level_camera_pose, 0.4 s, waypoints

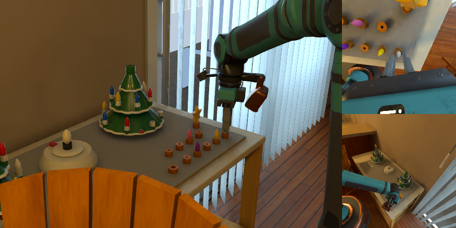R 172 560 1218, 0 100 -1, 27 1 96, 22. Camera 613, 1 40 92, 100 -2 0
R543640555500600499527501596022

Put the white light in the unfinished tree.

R543643554500600500527500596022
